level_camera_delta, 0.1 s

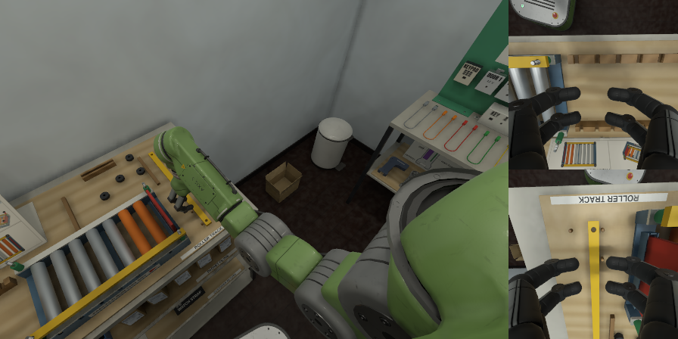R -187 686 411, 0 100 0, -75 0 -66, 32, tips 18 -24 130, 18 24 131, -18 24 131, -18 -24 130. L -604 617 17, 0 100 0, -78 0 -63, 32, tips 19 24 131, 18 -23 131, -18 -24 131, -18 24 130. Base. Head -26 52. Camera 1647, 0 79 62, 100 0 0

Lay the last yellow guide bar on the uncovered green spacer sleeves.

R500500500500500500499t500500500i500500500m500500500r500500500 L500500500500500500501t500500500i500500500m500500500r500500500 B501500500 E501500
